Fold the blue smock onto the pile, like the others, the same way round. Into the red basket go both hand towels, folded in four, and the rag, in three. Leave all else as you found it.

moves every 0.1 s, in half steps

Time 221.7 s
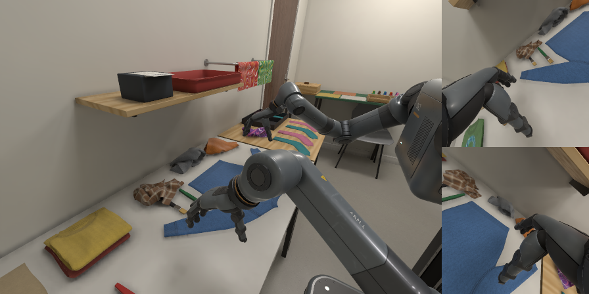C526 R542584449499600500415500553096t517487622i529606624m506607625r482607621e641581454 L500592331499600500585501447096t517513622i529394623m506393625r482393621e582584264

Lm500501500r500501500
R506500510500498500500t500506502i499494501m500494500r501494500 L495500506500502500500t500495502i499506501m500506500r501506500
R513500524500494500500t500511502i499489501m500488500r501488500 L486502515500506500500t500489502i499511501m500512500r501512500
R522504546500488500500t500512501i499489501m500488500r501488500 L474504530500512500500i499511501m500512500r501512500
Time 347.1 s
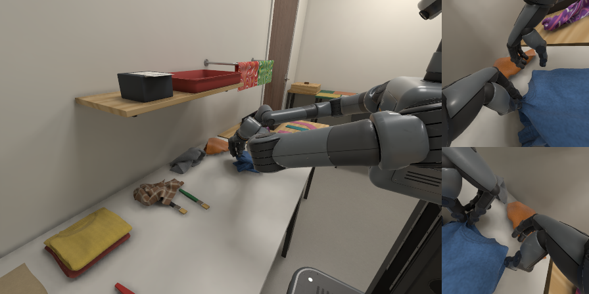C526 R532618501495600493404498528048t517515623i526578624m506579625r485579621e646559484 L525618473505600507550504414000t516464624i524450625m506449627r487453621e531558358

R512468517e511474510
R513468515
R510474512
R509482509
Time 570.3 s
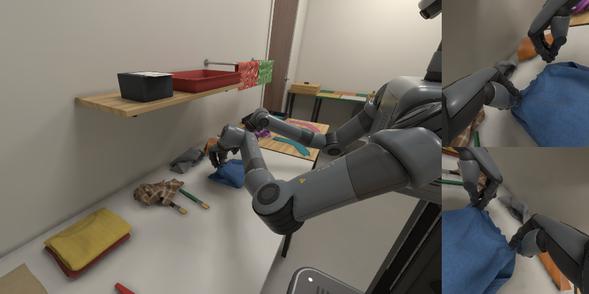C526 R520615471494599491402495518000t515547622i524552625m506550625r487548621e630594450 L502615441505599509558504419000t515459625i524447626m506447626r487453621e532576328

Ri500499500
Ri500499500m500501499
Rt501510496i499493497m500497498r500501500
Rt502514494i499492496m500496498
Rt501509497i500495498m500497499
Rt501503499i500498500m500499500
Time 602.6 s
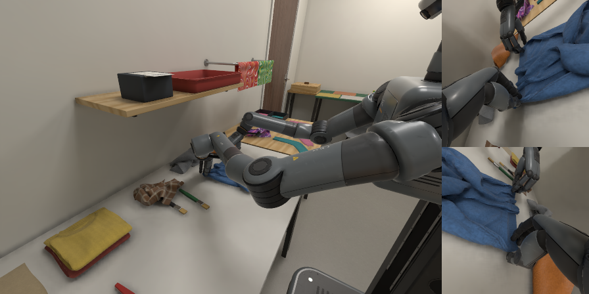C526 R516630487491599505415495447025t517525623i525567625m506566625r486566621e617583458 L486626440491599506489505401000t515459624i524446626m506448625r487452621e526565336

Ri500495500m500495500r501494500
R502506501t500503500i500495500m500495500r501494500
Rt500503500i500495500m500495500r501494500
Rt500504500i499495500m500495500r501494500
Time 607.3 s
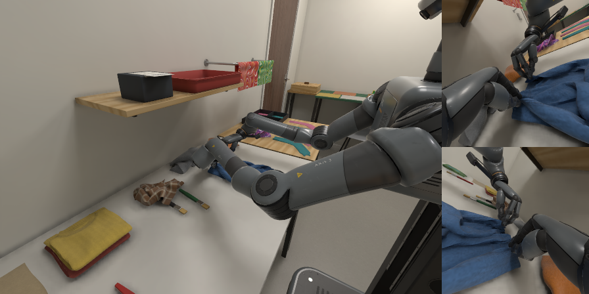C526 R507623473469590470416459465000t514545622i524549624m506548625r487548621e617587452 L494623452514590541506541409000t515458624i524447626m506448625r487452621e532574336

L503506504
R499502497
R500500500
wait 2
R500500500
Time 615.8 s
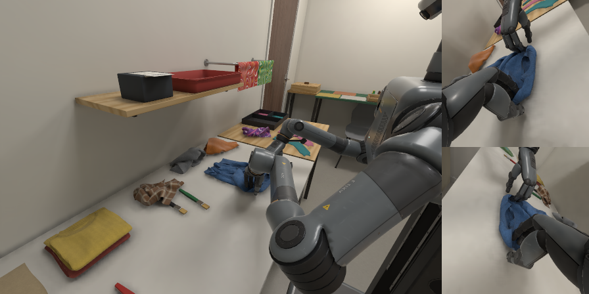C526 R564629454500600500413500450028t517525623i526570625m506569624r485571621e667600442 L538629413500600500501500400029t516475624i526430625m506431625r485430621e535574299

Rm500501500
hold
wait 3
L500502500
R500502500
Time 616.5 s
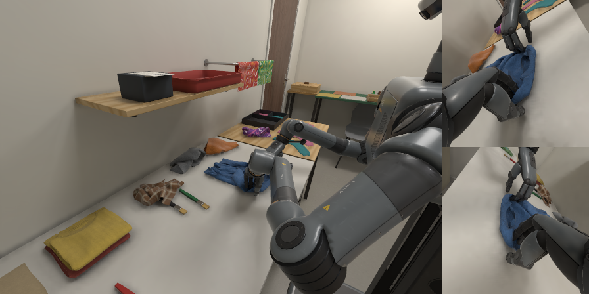C526 R564629454500600500413500450029t517524623i526570625m506570624r485570620e667600442 L537629413500600500501500400030t517476624i526430625m506430624r485430621e535574299

L501504498
R500502500
R500502500 L500504500
hold
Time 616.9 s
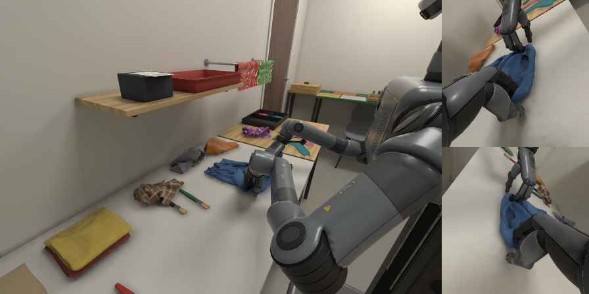C526 R564630454500600500413500450029t517524623i526570625m506570624r485570620e667600442 L537630413500600500501500400030t517476624i526430625m506430624r485430621e535574299

R500502500
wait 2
Ri500499500 Lt500499500r500501500
Rt500504500i500495500m500495500r500496500 Lt500495500i500504500m500505500r500505500
Lr500506500
Ri499495500m500495500r500496500 Lt500495500i500505500m500505500r500506500
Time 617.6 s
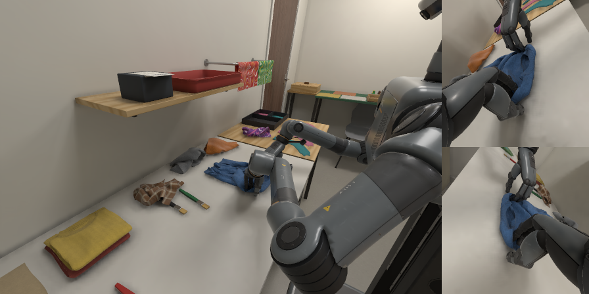C526 R564630454500600500413500450023t517527623i525566625m506567624r486567620e667600442 L538630413500600500501500400024t517473624i525432625m506433624r486434621e535574299

Rt500503500i499494500m500495500r500496500 Lt500496500i500505500m500505500r501506500
Ri499494500m500495500r500496500 Lt500496500i500505500m500505500r501506500
Rt500503501i499494500m500495500r500496500 Lt500496500i500505500m500505500r501506500
Rt500503500i499494499m500495500r500496500 Lt500496500i500505500m500505500r501506500
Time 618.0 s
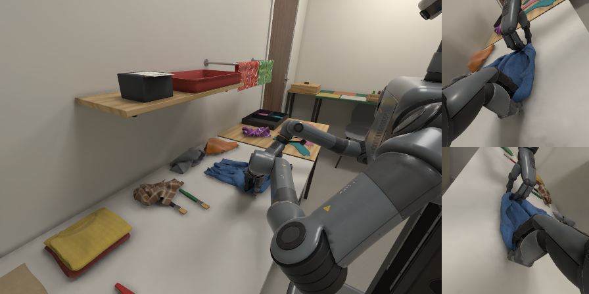C526 R564630454500600500413500450015t517529623i525560625m506561625r486563620e667600442 L538630413500600500501500400013t517468624i525438625m506439625r486441621e535574299

Rt500504500i499493499m500495500r500496500 Lt500496500i500505500m500505500r501506500
Rt500505500m500495500r500496500 Lt500496500i499506500m500505500r501506500
R500502500i500495500m500495500r500496500 L500502500t500496500i499506500m500505500r501506499
Rt500504500i500496500m500495500r500496500 Lt500495500i499506500m500505500r501506499
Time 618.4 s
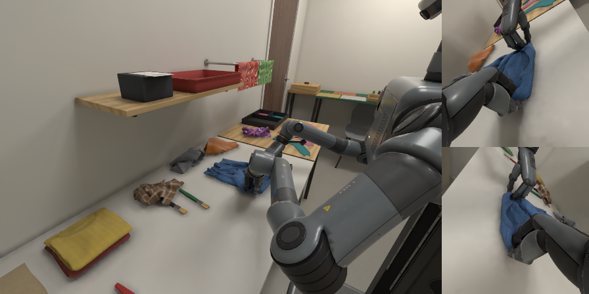C526 R564630454500600500413500450004t517534624i524554625m506555625r486558621e667600442 L538630413500600500501500400003t517464624i524443625m506445625r487449621e535574299

R500502500t500505500i500495500m500495500r500496500 Lt500495500i499507499m500505500
Rt500505500i499494499m500495500r500496500 Lt500495500i499508499m500505500
Rt500506500m500495500r500496500 L500504500t500494499m500505499
R500504500t500508499r500496500 Lt500496499i500504499m500502499
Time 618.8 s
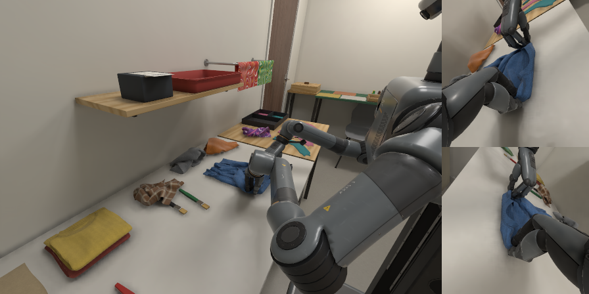C526 R564630454500600500413500450000t517536625i524551625m506551626r487553621e667600442 L538630413500600500501500400000t516462625i524447626m506449626r487453621e535575299

Rt501514496i499492497m500495498r501494500 Lt502478492i499514495m500507496
Rt504530487i499482492m500491494 Lt505464483i498522490m500512494
R502502501t506543477i498474487m500486492r500497500 Lt507456475i498528486m500515492
Rt507545474i498472485m500485491
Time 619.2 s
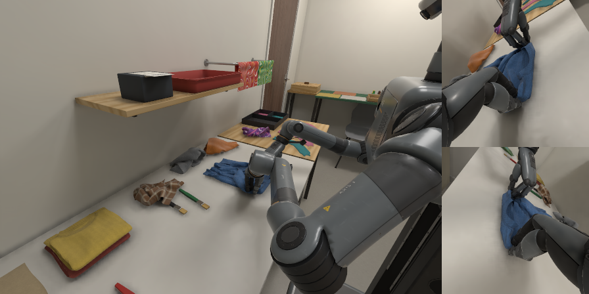C526 R564630454499600500413500450000t516538624i524551625m506550626r487547621e667600442 L538630413500600500501500400000t516460624i524447626m506449626r487453621e535575299

hold
R500502500t508543475
Ri498474486
hold
R500504500
hold
R500502500
hold
hold
L499504497
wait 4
R500498500 L499498497
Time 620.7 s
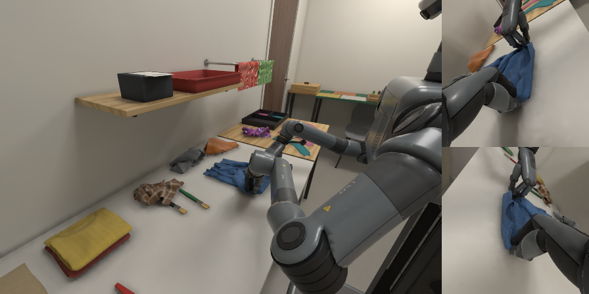C526 R564630454500600500413500450000t515539624i524550625m506550626r487547621e667600442 L538630413500600500501500400000t515460624i524447626m506449626r487453621e535575299

R500490500 L499490497
R502482501 L500482496
R504476502 L501474494
R506474501501500498500 L504474488498500499500
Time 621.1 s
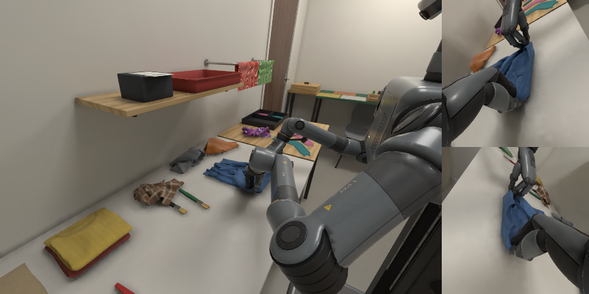C526 R565626454500600500413500450000t515539624i524550625m506550626r487547621e667599442 L538626411500600500501500400000t515460624i524447626m506449626r487453621e534573298

R510476498502502496500 L506480483496500500500
R518484495501502494500 L509488478494502499500
R523492494502502492500 L510494476494502499500
R525496490502502492500 L513496478493502496500
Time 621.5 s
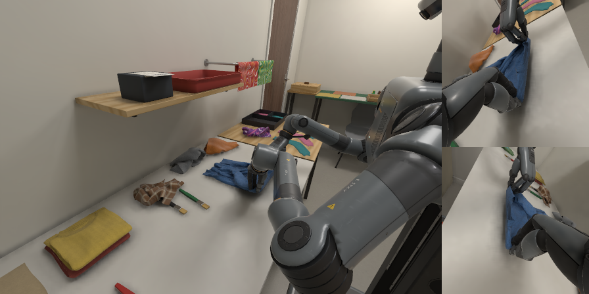C526 R569623453504600501413505451000t515539624i524550625m506550626r487547621e669599443 L540623407501600496501496400000t515460624i524447626m506449626r487453621e534570295

R523498489501504494500 L516498477492502498500
R525500490501504494500 L516498477494502499500
R525500490502502492500 L517500475494500499500
R525500490502502492500 L518500478492500498500
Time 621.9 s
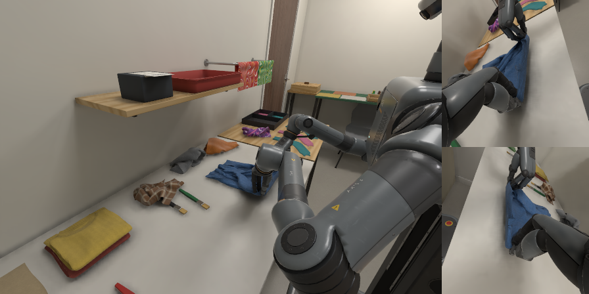C526 R574623451510600502412509453000t515539624i524550625m506550626r487547621e672598442 L543623401502600491500491400000t515460624i524447626m506449626r487453621e534569293

R525504490503504495500 L518502478
R523506489503504495500 L517506479495500497500
R523508489503502495500 L517510479495500497500
R520508492502502496500 L515510483494500499500
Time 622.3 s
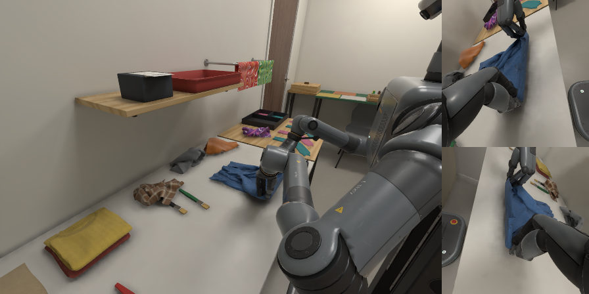C526 R579624448513599503411513456000t515539624i524550625m506550626r487547621e676597440 L547624397503599487500487401000t515459624i524447626m506449626r487453621e535568291

R513508495502502496500 L509508487
L504504493
hold
R501500503500500500500
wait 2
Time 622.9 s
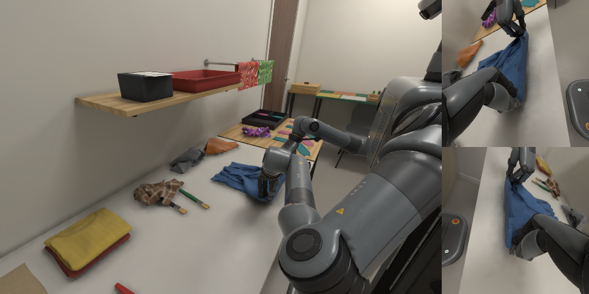C526 R581625447514599503411514457000t515539624i524550625m506550626r487547621e678597439 L548625396503599486500486401000t515459624i524447626m506449626r487453621e535569290

R496492504500500504500 L495492502504500502500
R491484505502500510500 L492484507508502506500
R486474506504498515500e501504489 L488474510511502510500
R483468507505498518500 L487468513514500512500
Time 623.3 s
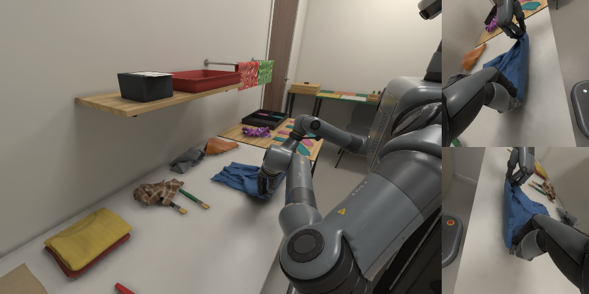C526 R579622448508600504410509456000t515539624i524550625m506550626r487547621e678598438 L547622398499600490499490400000t515459624i524447626m506449626r487453621e535568289

R480464508504500520500 L484466514517500511500
R479464510503500521500 L481464515519502512500
R479464512503498521500 L480464514518502513500
R479466512504498520500 L480466514516500512500
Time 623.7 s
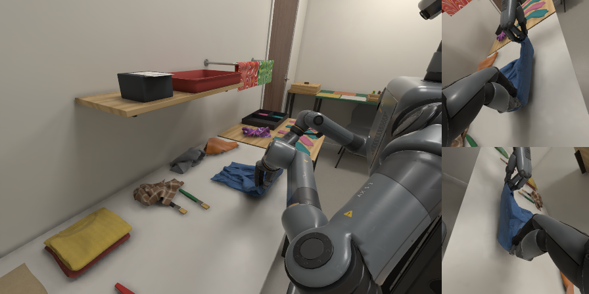C526 R574614450493600507410496456000t515539624i524550625m506550626r487547621e678598437 L543614401491600503499503400000t515459624i524447626m506449626r487453621e536567286

R478466514505500516500 L480466514513500511500
R478466514507500512500 L480466514508500511500
R478466514506500510500 L480466514508500511500
R478466514506500510500 L477466515508500511500
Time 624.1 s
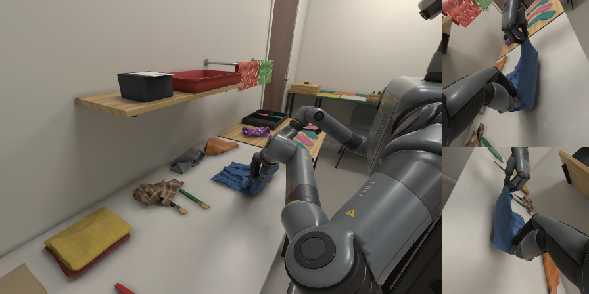C526 R569607453483598511411489456000t515539624i524550625m506550626r487547621e675598439 L539607405483598511499511401000t515459624i524447626m506449626r487453621e536566286

R478468514506500510500 L477466515506500510500
R477468515507500512500 L477468515505500512500
R477468515507500512500 L477468515505500512500
R475468514507500512500e477504506 L475468514508500511500
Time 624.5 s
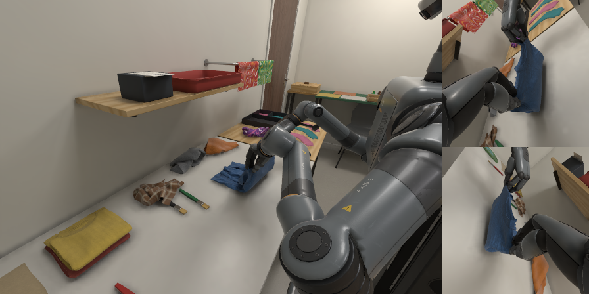C526 R563600456475596516412484455000t515539624i524550625m506550626r487547621e671598442 L533600408475596515498515401000t515459624i524447626m506449626r487453621e534564288

R475470514508500511500 L475470514508500511500
R475472514507500512500 L475472514507500512500
R480478513506500510500 L480476513505500512500
R486484511505500507500 L487484509505500509500
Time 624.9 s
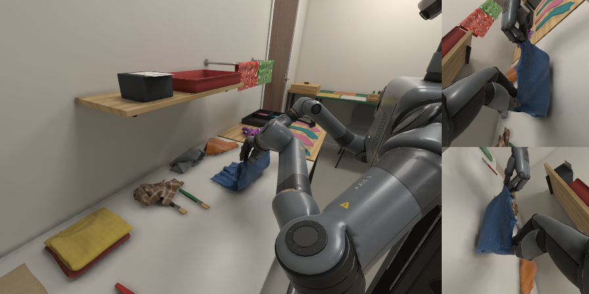C526 R558594459467592520414480454000t515539624i524550625m506550626r487547621e667599443 L528594412467592520496520402000t515459624i524447626m506449626r487453621e533564290

L493492505
R499498502501500503500 L497498501502500501500
hold
hold
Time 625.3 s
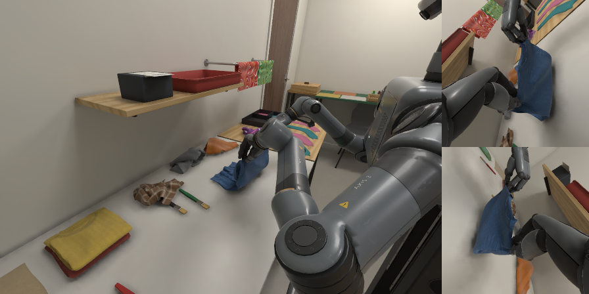C526 R557592460465591522414478454000t515539624i524550625m506550626r487547621e667599444 L527593412466591521496521402000t515459624i524447626m506449626r487453621e533564290

hold
hold
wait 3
Re507492512
Re527472540
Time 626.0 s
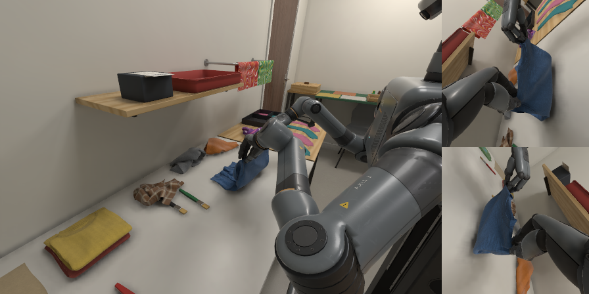C526 R557592460465591522414478454000t515539624i524550625m506550626r487547621e668598444 L527593412466591521496521402000t515459624i524447626m506449626r487453621e533564290

R500500500e541452562
Re544440569
Re541434567
Re535430564
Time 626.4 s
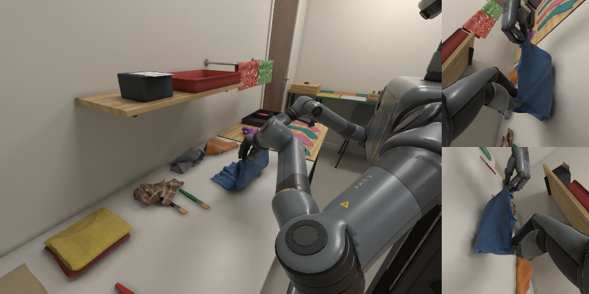C526 R557593460466591522414479454000t515539624i524550625m506550626r487547621e676587458 L527593412466591521496521402000t515459624i524447626m506449626r487453621e533564290

Re529426559
Re524422554
Re519418552
R499500497e513416546
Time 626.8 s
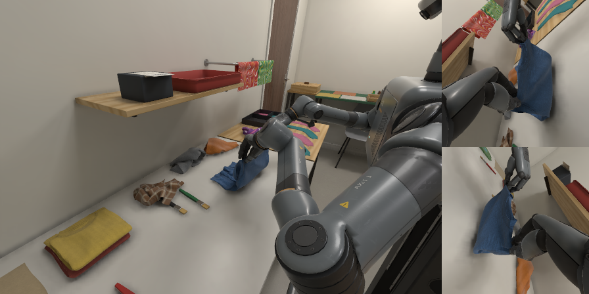C526 R557593460466591522414479454000t515539624i524550625m506550626r487547621e681570470 L527593412466591521496521402000t515459624i524447626m506449626r487453621e533564290

Re509416540
Re505414536
Re501420530
Re497426523
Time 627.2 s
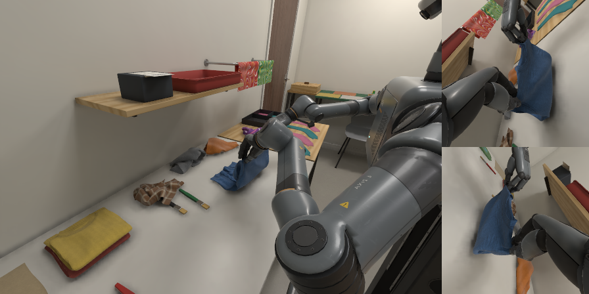C526 R557593460466591522414479454000t515539624i524550625m506550626r487547621e682552478 L527593412466591521496521402000t515459624i524447626m506449626r487453621e533564290

Re493432519
R501500498e495434515
Re492438512
Re488446510
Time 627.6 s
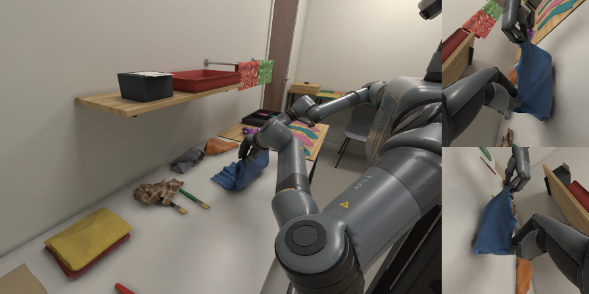C526 R557593460466591522414479454000t515539624i524550625m506550626r487547621e680539481 L527593412466591521496521402000t515459624i524447626m506449626r487453621e533564290

Re490456506 Le499496497
Re493462505
Re489464504
Re487468503
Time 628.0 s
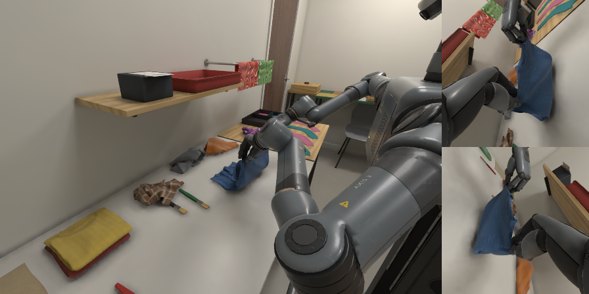C526 R557593460466591522414478454000t515539624i524550625m506550626r487547621e678530482 L527593412466591521496521402000t515459624i524447626m506449626r487453621e533564290

Re490472502
Re495478502
R502500501e491476500
R503500499e496480500 L501500498
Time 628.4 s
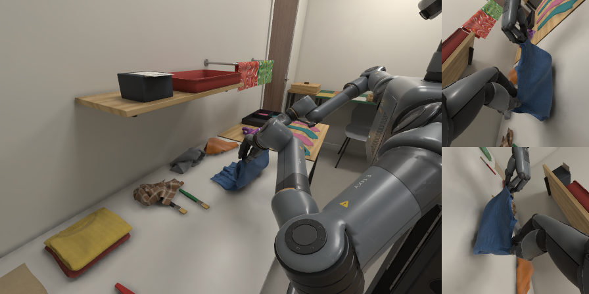C526 R557593460466591522414478454000t515539624i524550625m506550626r487547621e676524483 L527593412466591521496521402000t515459624i524447626m506449626r487453621e533563290

R509506495 L510506494
R517512488498498499500 L516510490
R524518483 L525516486499500497500
R529522481499500497500 L531524482
